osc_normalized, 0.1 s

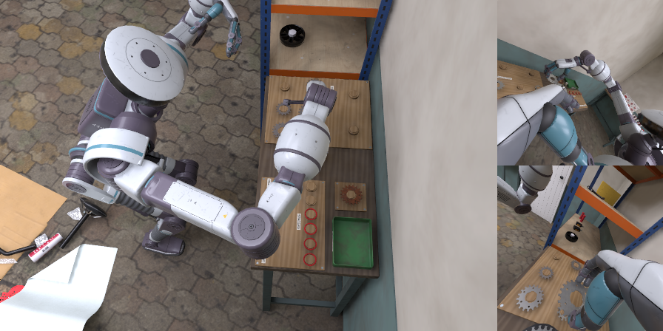R 657 144 988, 1 1 -100, 5 100 1, 63, tips 21 15 153, 34 97 154, 9 100 155. L 296 269 1151, -40 -86 -31, -92 35 19, 119, tips 21 14 152, 30 -130 154, 6 -130 154. Base. Camera 604 -827 2341, -9 47 -88, 99 14 -2

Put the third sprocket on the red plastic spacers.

[-0.023, -0.127, 0.057, 0.004, -0.002, 0.102, 0.19, 0.000, 0.000, 0.000, 0.000, 0.000, 0.000, 0.000, 0.000, 0.000, 0.000, 0.000, 0.000, 0.000, 0.000, 0.000, -1.00, 0.000, 0.000, 0.000, 0.000, 0.000, 0.000, 0.000, 0.000, 0.000, 0.000, 0.000, 0.000]
